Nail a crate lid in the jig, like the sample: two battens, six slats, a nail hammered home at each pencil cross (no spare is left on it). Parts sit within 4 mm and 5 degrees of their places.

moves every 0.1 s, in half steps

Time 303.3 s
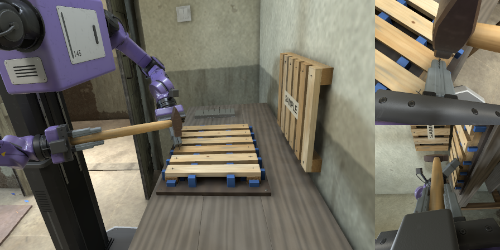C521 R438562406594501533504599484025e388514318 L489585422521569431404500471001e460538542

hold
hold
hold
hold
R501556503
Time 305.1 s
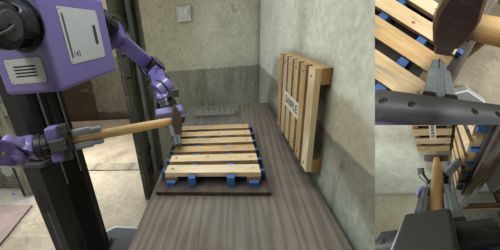C521 R438563406594500533505599484025e388515319 L489585422521569431404500471001e460538542

R498558503
R501454498
R502418497497500505500
R502430497
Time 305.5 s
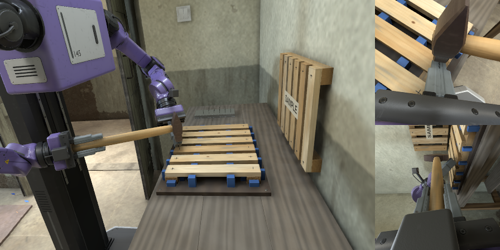C521 R437566406594502533504599484025e387516319 L489584422522569431404500471001e460538542

hold
R501486498502500494500
hold
R502496501
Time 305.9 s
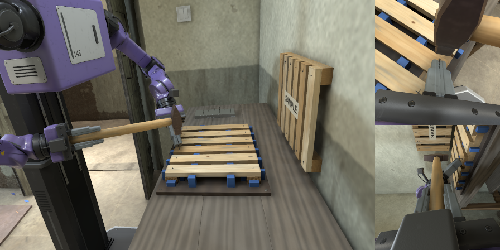C521 R437562405594501533505599483025e388514318 L489584422522569431404500471001e460538542

hold
hold
R501560503
R499602504500498493500
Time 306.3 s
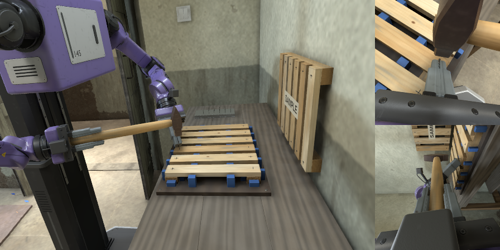C521 R437566406594501533505599484025e388515319 L489584422521569431404500471001e460538542

R501552503
R501458498
R501422498
R501434498
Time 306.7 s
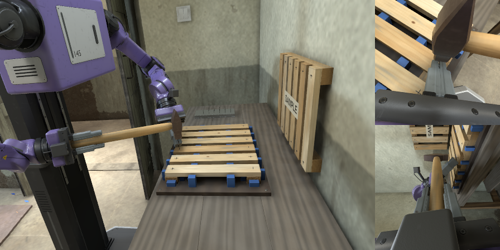C521 R437564406594502534505598483025e388516319 L489584422522569431404500471001e460538542

hold
hold
hold
hold
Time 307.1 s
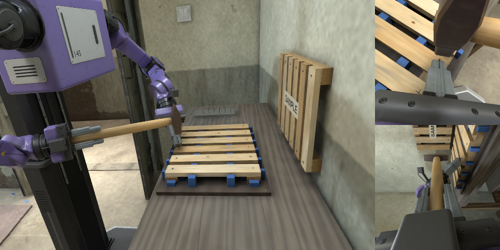C521 R437562406594501534505598483025e388514318 L489584422522569431404500471001e460538542

R501562503e491542520
R499606504
R501554503
R501456498
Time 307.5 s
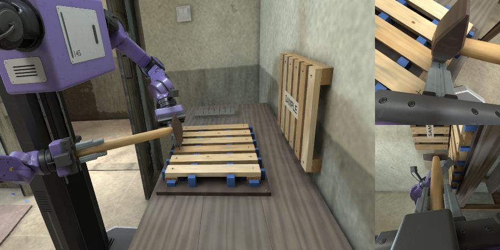C521 R437571406594497534509598484025e387521322 L489584422522569431404500471001e460538542

R502420497
R502432497
hold
hold
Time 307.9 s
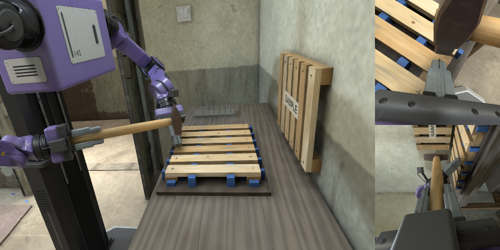C521 R437562406594501534505598483025e388514318 L489584422522569431404500471001e460538542

hold
R502496501
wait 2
R499554504
R498594506
